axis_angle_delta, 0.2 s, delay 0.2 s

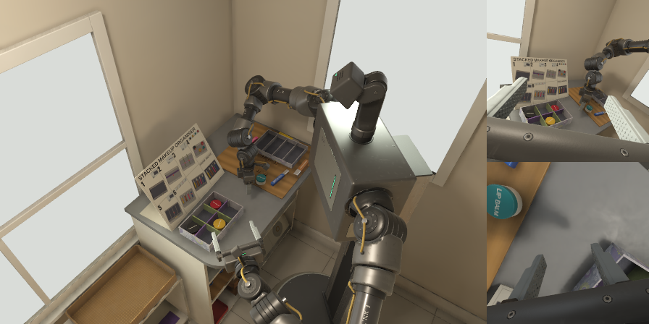R 335 -363 88, 0 0 -100, -8 100 0, 64. L 435 114 426, 18 -98 -7, -98 -19 8, 110. Base. Camera 479 778 1381, -8 -71 -70, -99 11 0

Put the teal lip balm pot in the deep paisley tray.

right position: -6.5 -7.3 -0.2; rotation: -0.29 0.91 -0.31 0.1
left position: 0.0 0.0 0.0
base: 0.0 0.0 0.0
